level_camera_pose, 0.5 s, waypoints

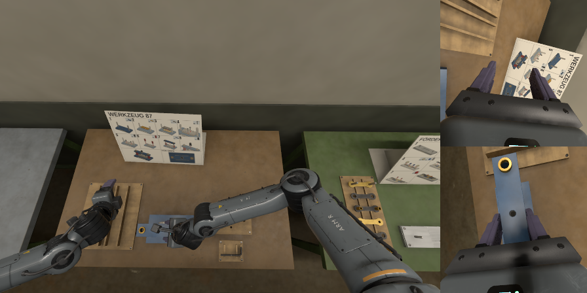R -207 805 -47, -55 83 1, 1 0 100, 48. L -405 718 95, -26 77 58, -8 -62 78, 68. Base. Head 0 69. Camera 952, 0 93 36, 100 0 0
R448701238445583501501500600048 L399679274474577558492438578068 B500500500 E500500

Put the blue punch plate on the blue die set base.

R448703238445583501501500600038 L398679274
